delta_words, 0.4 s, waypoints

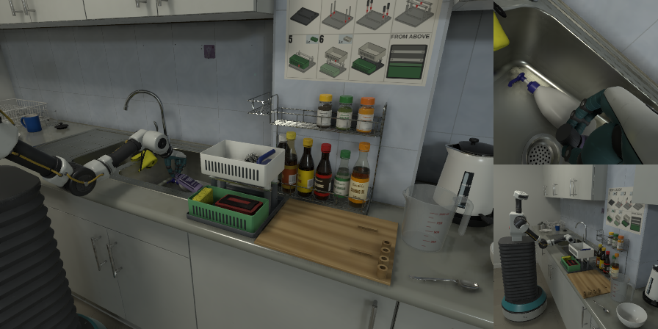R -323 558 1261, 1 100 8, 44 -8 90, 19, tips 15 29 124, 23 63 126, 8 63 125, -10 43 56, -22 42 51. Base. Camera 1376, 0 38 92, 100 1 0

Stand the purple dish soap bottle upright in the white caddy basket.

R right 57 up 93 near 43 tipaway 12 cw 21 tipleft 5 close 15t506539482i498478491m498483492r500500500l500500500 B500500500
